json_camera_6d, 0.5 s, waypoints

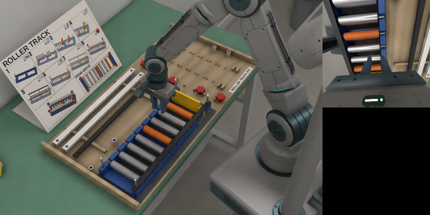R -7 0 1546, 4 66 75, -81 -42 41, 26. Base. Camera 2088, -4 -65 -76
{"arm": {"position": [-0.007, 0.000, 1.546], "rotation": [-0.586, 0.627, -0.514, -0.809, -0.420, 0.411], "gripper": 0.026}, "base": [0.000, 0.000, 0.000]}

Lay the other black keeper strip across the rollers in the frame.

{"arm": {"position": [-0.084, -0.090, 1.640], "rotation": [-0.586, 0.627, -0.513, -0.810, -0.423, 0.407], "gripper": 0.026}, "base": [0.000, 0.000, 0.000]}
